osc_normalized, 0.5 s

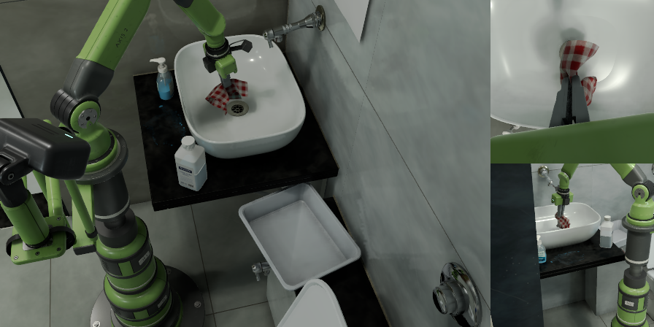R 379 258 851, 16 10 -98, 28 -96 -5, 4. Camera 173 -875 1847, 14 63 -76, 97 -23 -1

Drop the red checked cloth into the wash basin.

[0.082, -0.012, -0.174, 0.017, -0.024, -0.044, 0.16]
